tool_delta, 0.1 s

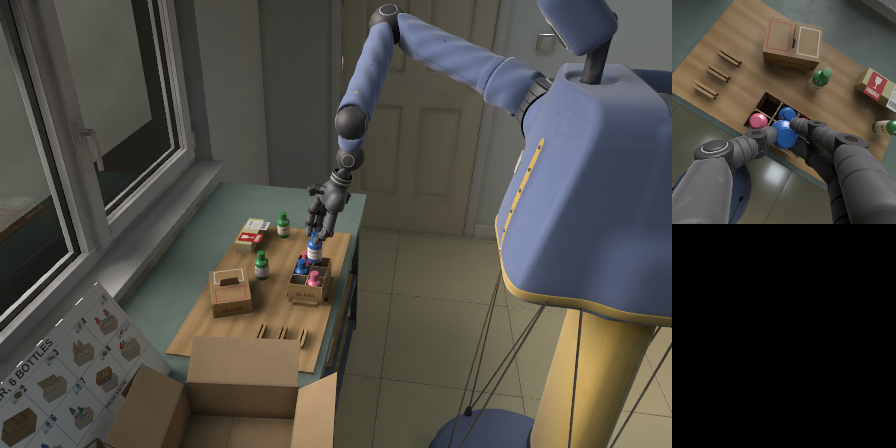R -50 849 1345, -36 93 -3, -31 -8 95, 14, tips 0 -19 176, 15 16 178, -15 19 178. Base. Camera 1060, 0 52 86, 100 -1 0

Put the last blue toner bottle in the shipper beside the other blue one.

R487489517501500498486t500509497i500493498m500492498
